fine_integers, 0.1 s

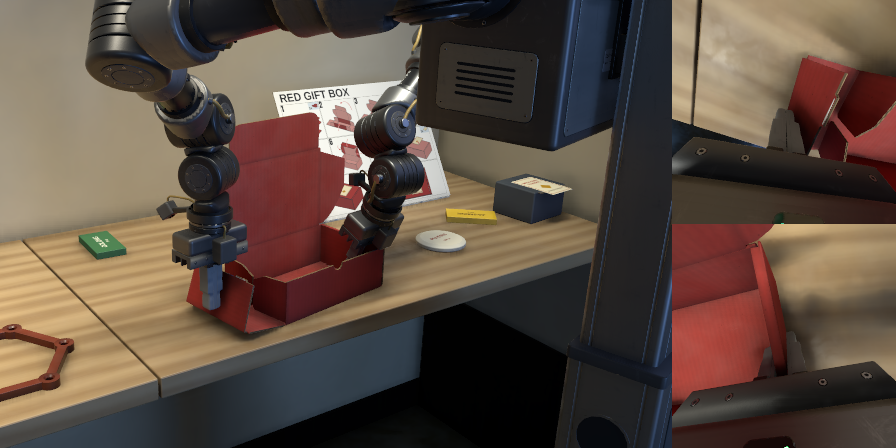R 453 -154 24, 42 -4 -90, -9 -100 0, 9. L 492 163 46, 0 0 -100, -8 -100 0, 0. Base. Camera -368 955 590, 58 -74 -33, -78 -62 4
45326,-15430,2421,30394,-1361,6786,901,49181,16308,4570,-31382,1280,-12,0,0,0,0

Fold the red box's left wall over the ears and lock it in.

45357,-15353,2217,30439,-1236,6739,0,49162,14909,6752,-31466,1283,-797,500,-8,0,-3
